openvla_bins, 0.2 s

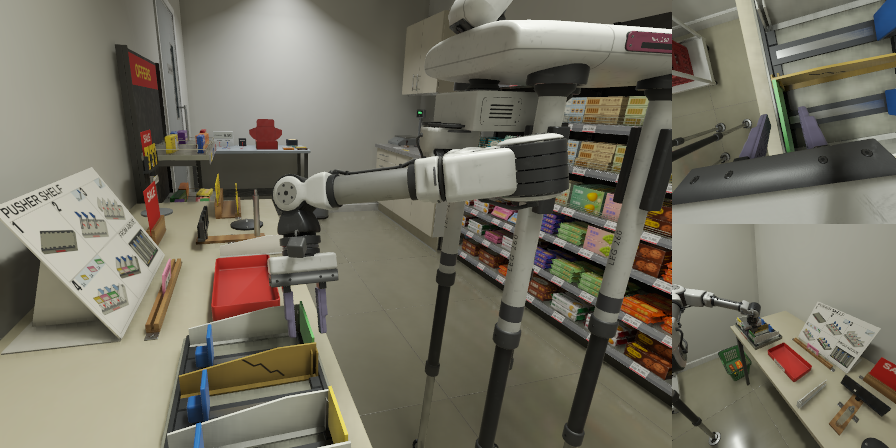R -48 172 612, 9 99 -8, -96 6 -26, 40. Base. Camera 404, 3 -95 -30

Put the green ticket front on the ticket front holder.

128 128 128 128 128 128 0 128 128 128
